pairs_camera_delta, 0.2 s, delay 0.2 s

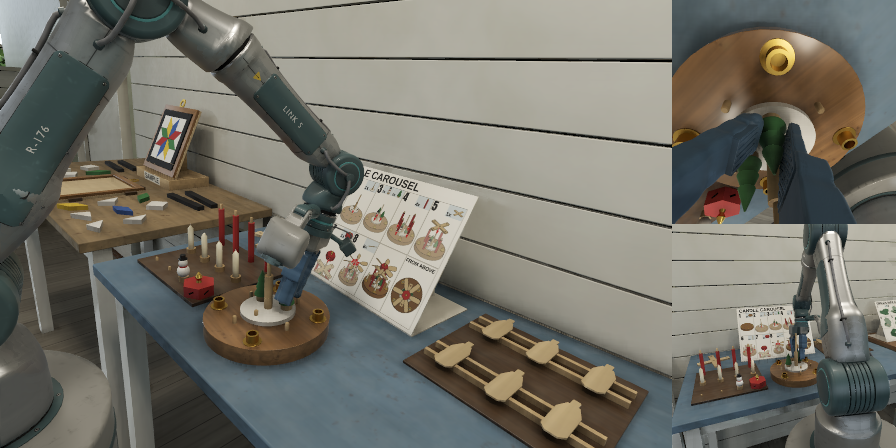R -93 133 753, -38 91 19, -28 8 -96, 21. Base. Camera 442, 7 -95 -31

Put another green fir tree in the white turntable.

position x=+0 y=+2 z=+0 grip=+16 | base forward=+0 left=+0 turn_left=+0.0
